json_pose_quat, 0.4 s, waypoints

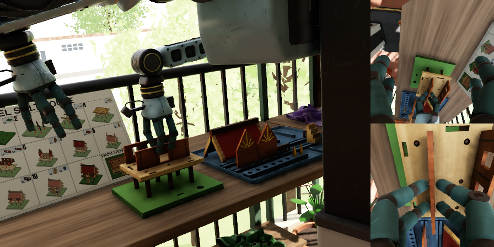R 427 -1 132, -2 -6 -100, 98 -20 0, 9, tips 18 -12 130, 19 13 131, -19 14 131, -19 -11 131. L 424 278 258, 2 -21 -98, 100 7 0, 112, tips 19 66 131, 19 -66 131, -19 -66 131, -19 66 131. Base. Camera -298 556 398, 73 -65 -23, -68 -73 -11
{"right": {"position": [0.427, -0.001, 0.132], "rotation": [0.018, 0.775, 0.631, -0.025], "gripper": 0.009, "thumb": [0.018, -0.012, 0.130], "index": [0.019, 0.013, 0.131], "middle": [-0.019, 0.014, 0.131], "ring": [-0.019, -0.011, 0.131]}, "left": {"position": [0.424, 0.278, 0.258], "rotation": [0.079, 0.677, 0.728, -0.073], "gripper": 0.112, "thumb": [0.019, 0.066, 0.131], "index": [0.019, -0.066, 0.131], "middle": [-0.019, -0.066, 0.131], "ring": [-0.019, 0.066, 0.131]}, "base": [0.000, 0.000, 0.000]}

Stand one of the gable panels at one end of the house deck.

{"right": {"position": [0.426, -0.001, 0.143], "rotation": [0.020, 0.775, 0.631, -0.019], "gripper": 0.013, "thumb": [0.018, -0.014, 0.130], "index": [0.019, 0.015, 0.131], "middle": [-0.019, 0.015, 0.131], "ring": [-0.019, -0.013, 0.131]}, "left": {"position": [0.424, 0.277, 0.258], "rotation": [0.079, 0.674, 0.731, -0.073], "gripper": 0.111, "index": [0.019, -0.065, 0.131], "middle": [-0.019, -0.065, 0.131]}}
